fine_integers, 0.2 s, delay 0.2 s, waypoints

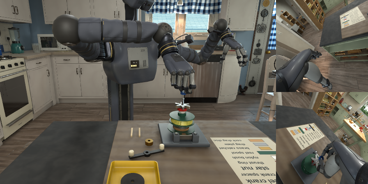R 553 -82 163, 1 7 -100, 99 -15 0, 6, tips 18 32 107, 18 60 108, 7 45 63, -10 42 56, -22 42 51. L 378 426 211, 0 0 -100, -100 0 0, 96, tips 15 12 123, 21 -106 124, 4 -106 125, -13 -107 122, -28 -104 102. Base. Camera 989 -514 344, -83 49 -28, 51 86 0
55259,-8192,16319,-23446,-20241,-785,579,1817,3160,10678,1800,6016,10819,656,4462,6310,-1043,4216,5607,-2190,4172,5132,37797,42581,21103,22203,-22208,-4,9600,1504,1201,12308,2110,-10568,12423,400,-10621,12529,-1254,-10690,12154,-2814,-10437,10222,0,0,0

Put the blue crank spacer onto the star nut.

55246,-8146,16115,-23434,-20246,-855,0,1829,3556,10381,1931,5220,10416,656,4413,6376,-1065,4242,5570,-2120,4083,5211,37764,42551,21144,22206,-22213,0,9600,1504,1201,12308,2110,-10568,12423,400,-10621,12530,-1254,-10690,12154,-2814,-10437,10222,-24,0,-4
